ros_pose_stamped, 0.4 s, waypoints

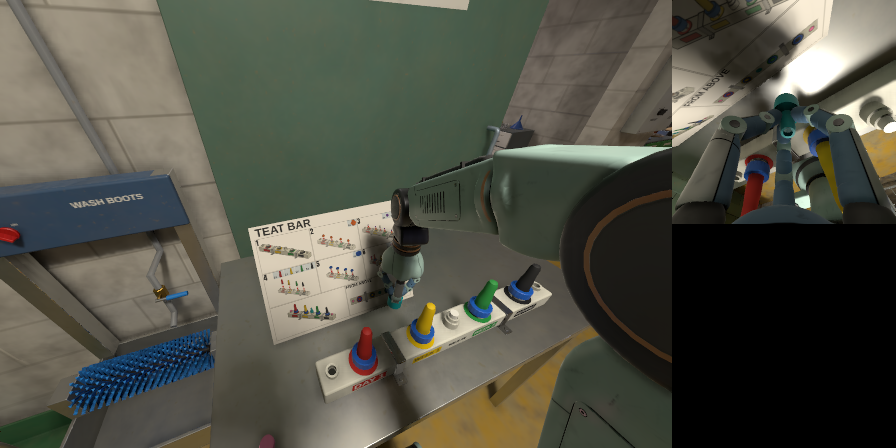R 364 -93 110, 0 0 -100, -91 -42 0, 11, tips 0 -11 146, 15 9 146, -10 5 146. Base. Camera 71 179 574, 77 -29 -56, -36 -93 0
pose: {position: {x: 0.3635, y: -0.0931, z: 0.1099}, orientation: {x: 0.844, y: -0.536, z: 0.001, w: 0.001}}
gripper: {position: 0.0106}
thumb: {thumb_x: 0.0000, thumb_y: -0.0111, thumb_z: 0.1460}
index: {index_x: 0.0155, index_y: 0.0089, index_z: 0.1460}
middle: {middle_x: -0.0095, middle_y: 0.0054, middle_z: 0.1461}
base: {forward: 0.0000, left: 0.0000, turn_left: 0.000}

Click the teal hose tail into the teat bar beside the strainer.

pose: {position: {x: 0.3106, y: -0.1479, z: 0.1699}, orientation: {x: 0.811, y: -0.585, z: 0.000, w: 0.004}}
gripper: {position: 0.0000}
thumb: {thumb_x: 0.0000, thumb_y: -0.0041, thumb_z: 0.1425}
index: {index_x: 0.0040, index_y: 0.0030, index_z: 0.1404}
middle: {middle_x: 0.0013, middle_y: 0.0011, middle_z: 0.1402}
base: {forward: 0.0006, left: 0.0001, turn_left: 0.000}
